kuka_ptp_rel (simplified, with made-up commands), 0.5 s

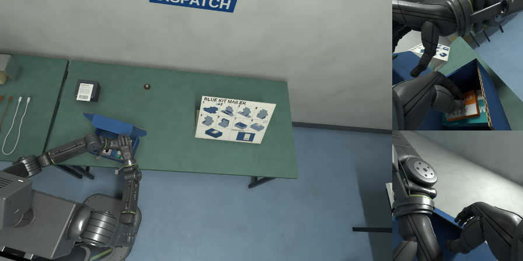R joints -10 10 -15 91 -23 35 31, 479 -69 973, 80 51 -31, 26 17 95, 40, tips 12 13 105, 18 65 105, 4 66 105, -11 66 102, -23 68 92. L joints 24 13 -53 81 45 -43 -26, 456 -62 849, 7 -14 -99, -42 89 -16, 3, tips 12 -32 105, 17 -47 106, 4 -47 105, -10 -48 103, -23 -49 91. Torso joints 862. Base. Camera 139 -413 2227, 38 -1 -93, 26 -96 12

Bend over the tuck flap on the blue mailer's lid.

R: PTP_REL {A1 -7.20, A2 8.38, A3 0.05, A4 13.29, A5 0.00, A6 -11.43, A7 4.65}
R: GRIP(39.3)
R: SET_ring({ring_x -0.3, ring_y 1.1, ring_z -0.4})
L: PTP_REL {A1 -0.09, A2 -0.23, A3 -0.23, A4 -1.35, A5 0.58, A6 1.05, A7 -0.98}
L: GRIP(8.9)
L: SET_thumb({thumb_x -0.3, thumb_y -0.3, thumb_z -1.2})
